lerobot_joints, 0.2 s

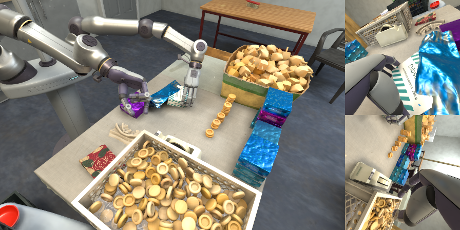R joints -29 64 68 -109 14 20, 752 139 233, 81 -27 -52, 24 96 -13, 11, tips 17 28 137, 25 74 138, 5 36 98, -11 31 89. L joints 41 67 34 -153 -72 89, 602 489 28, -8 -15 -99, -75 67 -4, 106, tips 17 18 131, 29 -125 131, 5 -122 134, -18 -118 133. Camera 1157 -66 657, -54 46 -70, 62 78 4
{"right_j1.pos": -29.1, "right_j2.pos": 63.9, "right_j3.pos": 67.9, "right_j4.pos": -108.7, "right_j5.pos": 14.2, "right_j6.pos": 20.4, "right_grip.pos": 10, "right_thumb_x.pos": 16.8, "right_thumb_y.pos": 27.9, "right_thumb_z.pos": 136.9, "right_index_x.pos": 24.5, "right_index_y.pos": 74.2, "right_index_z.pos": 138.5, "right_middle_x.pos": 5.5, "right_middle_y.pos": 36.3, "right_middle_z.pos": 98.1, "right_ring_x.pos": -10.9, "right_ring_y.pos": 30.9, "right_ring_z.pos": 88.7, "left_j1.pos": 41.1, "left_j2.pos": 66.6, "left_j3.pos": 34.4, "left_j4.pos": -153.4, "left_j5.pos": -72.0, "left_j6.pos": 89.1, "left_grip.pos": 100, "left_thumb_x.pos": 16.8, "left_thumb_y.pos": 18.2, "left_thumb_z.pos": 131.2, "left_index_x.pos": 29.5, "left_index_y.pos": -124.7, "left_index_z.pos": 131.3, "left_middle_x.pos": 5.5, "left_middle_y.pos": -121.7, "left_middle_z.pos": 133.9, "left_ring_x.pos": -17.8, "left_ring_y.pos": -118.2, "left_ring_z.pos": 133.2}

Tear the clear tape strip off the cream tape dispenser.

{"right_j1.pos": -27.7, "right_j2.pos": 68.5, "right_j3.pos": 64.6, "right_j4.pos": -119.5, "right_j5.pos": 11.5, "right_j6.pos": 22.4, "right_grip.pos": 10, "right_thumb_x.pos": 16.7, "right_thumb_y.pos": 27.8, "right_thumb_z.pos": 137.1, "right_index_x.pos": 24.6, "right_index_y.pos": 74.1, "right_index_z.pos": 138.7, "right_middle_x.pos": 5.5, "right_middle_y.pos": 36.2, "right_middle_z.pos": 98.8, "right_ring_x.pos": -10.9, "right_ring_y.pos": 30.6, "right_ring_z.pos": 89.0, "left_j1.pos": 41.1, "left_j2.pos": 66.7, "left_j3.pos": 34.3, "left_j4.pos": -153.6, "left_j5.pos": -72.0, "left_j6.pos": 89.3, "left_grip.pos": 100, "left_thumb_x.pos": 16.1, "left_thumb_y.pos": 12.0, "left_thumb_z.pos": 132.5, "left_index_x.pos": 28.6, "left_index_y.pos": -112.5, "left_index_z.pos": 135.3, "left_middle_x.pos": 5.5, "left_middle_y.pos": -118.2, "left_middle_z.pos": 134.0, "left_ring_x.pos": -18.1, "left_ring_y.pos": -118.1, "left_ring_z.pos": 133.2}
